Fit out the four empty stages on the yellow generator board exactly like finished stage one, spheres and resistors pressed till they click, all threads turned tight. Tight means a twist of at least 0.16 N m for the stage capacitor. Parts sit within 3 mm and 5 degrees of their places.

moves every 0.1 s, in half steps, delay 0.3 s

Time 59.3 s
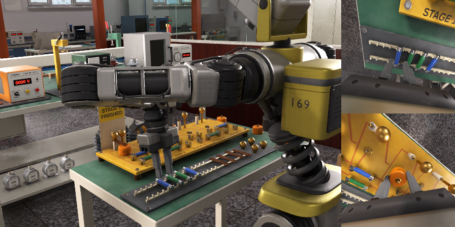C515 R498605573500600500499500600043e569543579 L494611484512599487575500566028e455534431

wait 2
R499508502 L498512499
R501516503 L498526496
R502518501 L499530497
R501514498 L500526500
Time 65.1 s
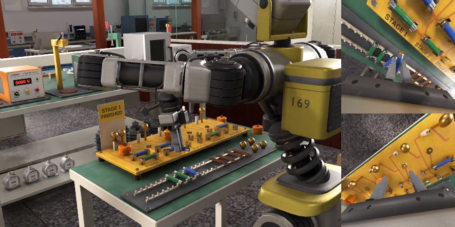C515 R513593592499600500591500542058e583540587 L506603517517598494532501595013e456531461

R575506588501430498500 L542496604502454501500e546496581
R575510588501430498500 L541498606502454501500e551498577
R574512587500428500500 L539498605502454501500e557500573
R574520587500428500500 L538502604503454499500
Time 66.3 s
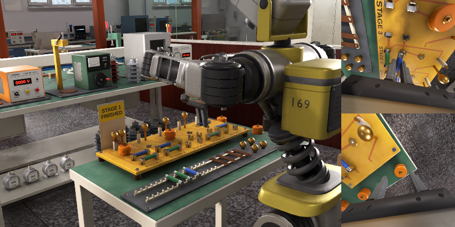C515 R555605642500600500464500593058e607544592 L531603578514599510438500579013e490535509

R500502500
R500500500500500500500 L500500500
hold
hold
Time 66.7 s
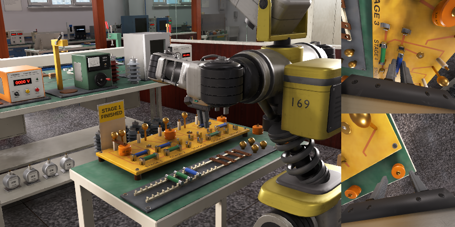C515 R557609644500600500454500589058e606545592 L531606582513598511433500574013e495537511

hold
R502518501 L500510500
R502534501 L500520500
R502542501 L500524500
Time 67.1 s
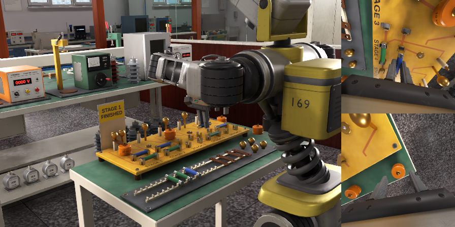C515 R557609644500600500454500589058e606545592 L532606582513599511433500574013e495537511

R502536501 L500518500
R500528500 L500516500
R499518502 L500516500
R500512500 L500520500
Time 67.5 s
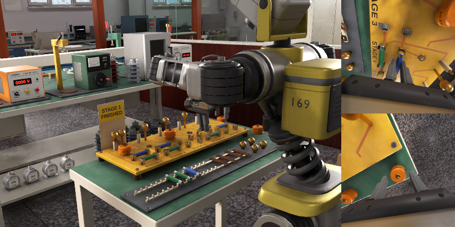C515 R557616644500600500454500589058e605548592 L531610582513599511433500574013e496539512

L500524500
L498522499
R499502502
L498508499
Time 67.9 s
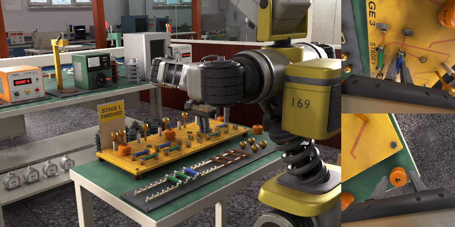C515 R557619644500600500454500589058e604550591 L532613582513598512433500574013e496541512

R499502502 L498500499
R502500501500500500460
R500498500500500500460
R500498500500500500460
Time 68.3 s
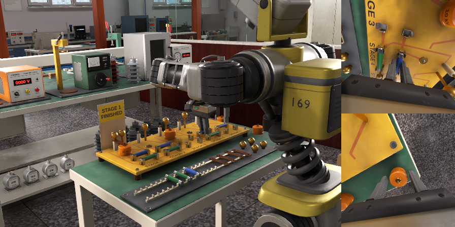C515 R557620644500600500454500589058e604551591 L532613582513598512433500574013e496541512

R499498502500500500490
R500498500500500500490
R498498499500500500490
R500500500
hold
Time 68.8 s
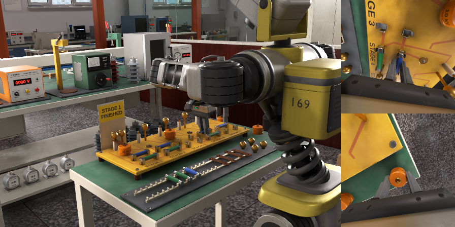C515 R557620644500600500455500589043e604551591 L532613582513598512433500574013e496541512

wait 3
L498500499500500500511
hold
L500498500
hold
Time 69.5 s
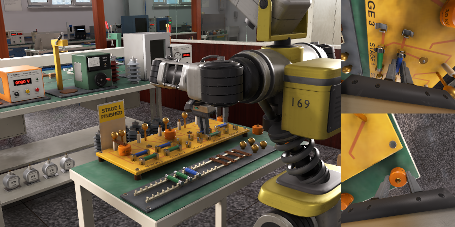C515 R557620644500600500455500589043e604551591 L532613582513598512433500574013e496541512

R500492500 L502488501
R500478500 L500472500
R499462497500492500500 L498458499499488502500
R496450492500478500500 L494456498499466502500
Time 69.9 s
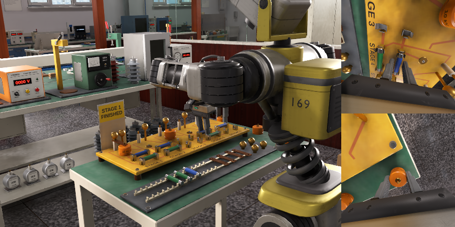C515 R557620644500600500454500589043e604551591 L531613582513598511433500574024e496541512

R490442483500462500500 L482458498498442503534
R483438471500446500500 L467460494495420504500
R477440460499436502500e518468505 L460464492493406503500
R472446452499434502500 L455470488494402501500
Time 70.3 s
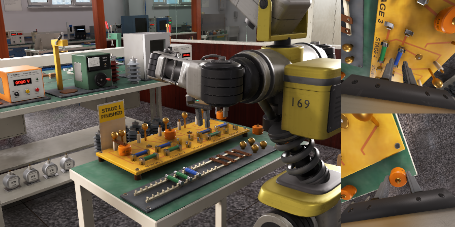C515 R557613643500600500448500585043e606548592 L531605582511599512425500567024e495536511

R470456445500436500500 L449476486493402500500
R468464441500436500500 L447480485494402498500e491472492
R464472439498436499500 L445486484494402498500
R462480435498434499500 L445490484494402498500
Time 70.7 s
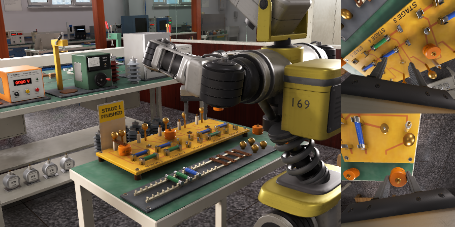C515 R551599634499600500413499550043e610542593 L521597580500599512400500499058e492528509

R461492434500434500500 L445496484493402495500
R462506435500436500500e491498499 L447500485496402495500
R467522443500436500500e486504500 L450506488496402495500
R473538455499436502500e486510500 L456510489497402493500
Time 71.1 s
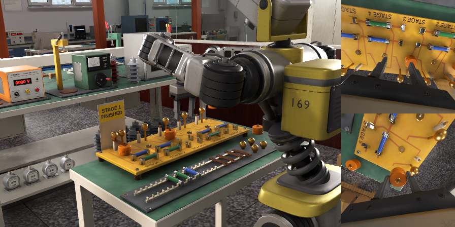C515 R544594621500600500400500504043e610540593 L510594576495600505426500433058e490524507

R483544471497442501500e491516499 L465518491499412494500
R491538484500454500500e494520498 L477518494501430496500
R497530493500468500500e497518498 L489518495499454497500
R498518499500482500500e498506499 L497512498499474497500
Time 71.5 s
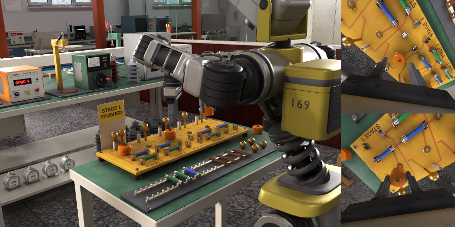C515 R537600610500600500409500458043e608541593 L500596574498600500488500401058e487524505

R500510500 L500508500
L500504500500498500500
hold
hold
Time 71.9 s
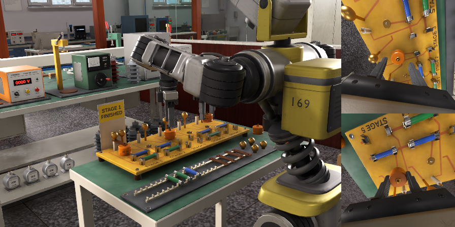C515 R537605608500600500420500440043e606544592 L498599573500600500519500402058e485525504

hold
hold
R500508500 L500516500
R500516500 L500534500
R500518500 L498542499
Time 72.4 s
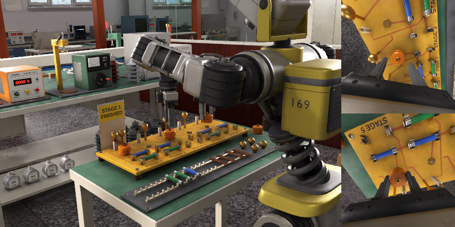C515 R537606608500600500420500440043e606544592 L498599573500600500519500402058e485525504

R500514500 L498538499
R500510500 L500528500
R500508500 L502518501
L500510500
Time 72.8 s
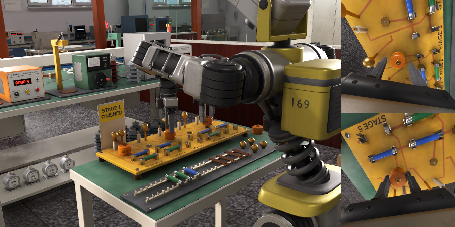C515 R537608608500600500420500440043e606545592 L498605573500600500519500402058e485529505

R501502498 L500506500
hold
hold
L500500500500500500482
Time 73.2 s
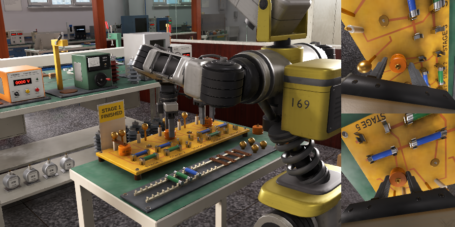C515 R536610608500600500420500440043e606546592 L498610573500600500519500402058e486531506

hold
hold
hold
hold
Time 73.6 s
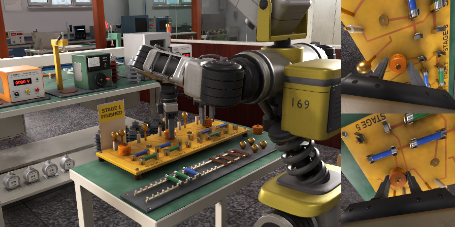C515 R536610608500600500420500440043e606546592 L497610573500600500519500402043e486531506

L500500500500500500496
hold
hold
R500500500500500500500
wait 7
R500502500500518500506 L500500500500524500500
R500502500500542500500 L500500500500554500500
R500504500500576500500 L500500500500584500500
R500504500500604500500 L500500500500606500500
R500504500500616500500e500500500 L500500500500618500500
